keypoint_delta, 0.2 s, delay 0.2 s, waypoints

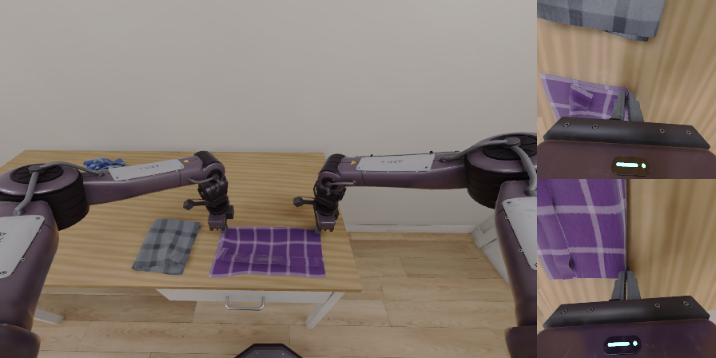R 177 635 377, 0 100 -2, 0 2 100, 3. L -159 634 380, 0 100 -2, 1 2 100, 6. Base. Head 0 45. Camera 1477, 0 71 70, 100 0 0

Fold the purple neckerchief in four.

R499492497500501500500500509 L500492498500500500500501509 B500500500 E500500
